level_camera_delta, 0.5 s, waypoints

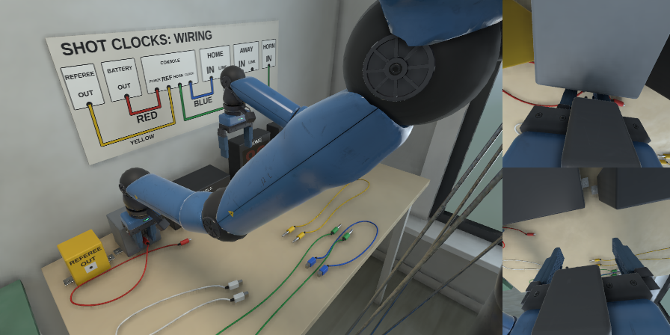R -58 404 846, 0 100 0, 71 0 70, 94. L -329 590 628, -15 98 15, 71 0 71, 31. Base. Camera 640, -1 49 87, 100 3 0

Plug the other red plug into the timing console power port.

R500500500 L549445460500520499500 B500500500
